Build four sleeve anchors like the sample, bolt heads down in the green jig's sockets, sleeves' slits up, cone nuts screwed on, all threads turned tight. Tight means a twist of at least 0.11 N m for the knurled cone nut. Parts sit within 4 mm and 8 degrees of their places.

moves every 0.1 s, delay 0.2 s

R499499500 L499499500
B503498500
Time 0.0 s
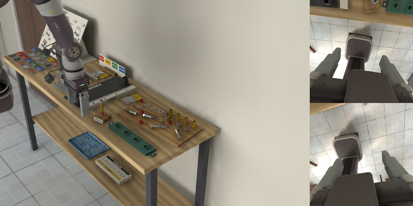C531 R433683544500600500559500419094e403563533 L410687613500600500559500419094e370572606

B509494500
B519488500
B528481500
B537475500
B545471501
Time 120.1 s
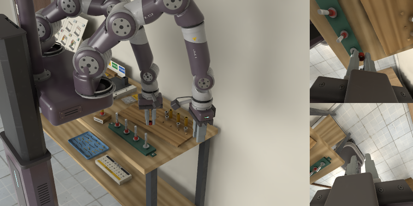C531 R539696515500600500528500404020e513573518 L494723575500600501599500510015e466601583

L495500493499500500500
hold
hold
hold
L499503497
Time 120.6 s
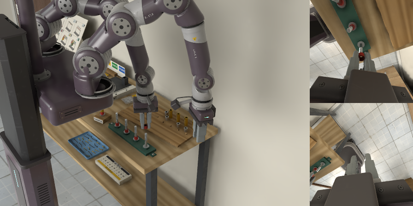C531 R539696515500600500528500404020e513573518 L492723572500600500599500511015e465601580

L499507494
L500508495
L500507497
L499506499
L499506499
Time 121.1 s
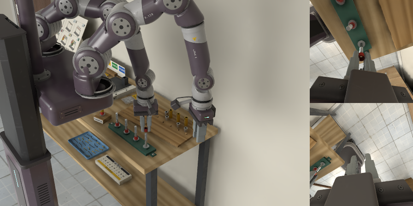C531 R539696515500600500528500404020e513573518 L492727570500600500599500510015e466604578

L498506500
L499507500
L499511500
L499517500
L499523500
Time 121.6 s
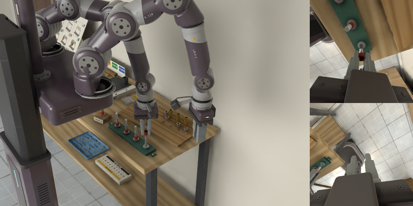C531 R539696515500600500528500404020e513573518 L492732570500600500599500511015e467608578

L499526500
L499522501
L499516501
L499510500
L498507500
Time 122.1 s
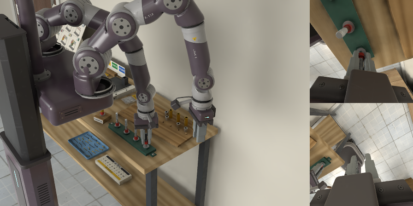C531 R539696515500600500528500404020e513573518 L492743570500600500599500510015e468619578

L499503500
L499501500
hold
hold
R499502509500500500507 L499499500500500500512
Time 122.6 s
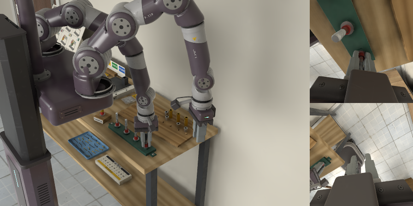C531 R539696515500600500528500404020e513573518 L492745570500600500599500511015e468621577

R500506519 L499498500
R501512532500498500500 L499490501
R502515542500496500500 L498478501
R501518548500495499500 L498464501
R502518550500494499500 L498454502
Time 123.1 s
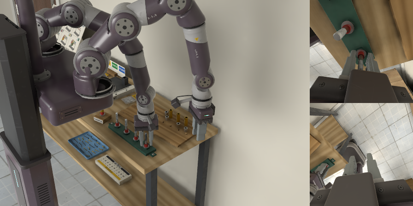C531 R540700527499600500530500405027e516577527 L492740570500600500599500511027e468617578

R501519550501493500500 L496453513500501500500
R502519551501493500500 L493460527
R502519551501494499500 L490473541500503501500
R502519552501493499500 L488484550500505501500
R502519551501493500500 L487489554500507501500
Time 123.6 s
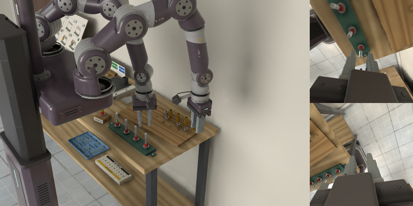C531 R542712556500600500542500409027e519588546 L490719583500600499600500507027e465597585

R502519550500493500500 L488490555501508500500
R503518550501494499500 L487491555501508500500
R503519551501493499500 L487491555501508500500
R503519551501493500500 L487490555501509500500
R503519550501494500500 L487490555501509501500
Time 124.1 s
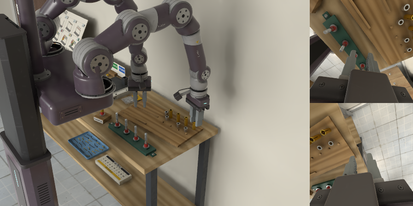C531 R544721580500600499551500414027e517602564 L485715608501600499600499495027e462591606

R502520548501495499500 L486490555500509501500
R502520544501496499500 L484490554500509500500
R502518531 L479490552501508500500
R501515517 L474490550501508500500
R500509507 L468489546501509500500
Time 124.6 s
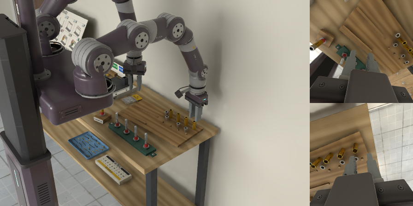C531 R546732603499600499558500419027e513620575 L478710636500600499598499479027e455587626

L464489543501509500500
L459489538501509501500
L456489535501508501500
L454490532501508501500
L452490530501509501500
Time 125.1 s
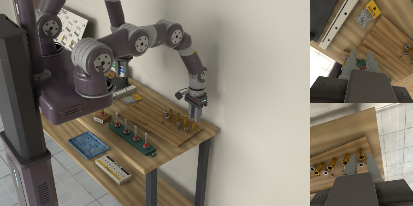C531 R546734605500600500558500419027e512623576 L457704660501600499593499463027e441581641

R499499499500499500500 L451490528501509501500
L451490527501509500500
L451489527500508501500
R500499499 L451489528500507501500
L453490528501506501500
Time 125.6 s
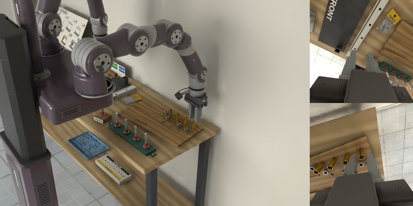C531 R546734605500600500559500419027e512623576 L435700673501600499587499450027e422577651

L456491525501505501500
L464492519
L475494513
L487497507
hold
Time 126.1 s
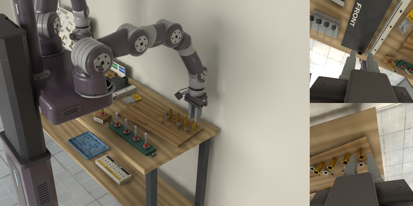C531 R546734605500600500559500419027e513623576 L414696685501600499583499445027e408575655

hold
hold
hold
hold
R500499498 L500498498
hold
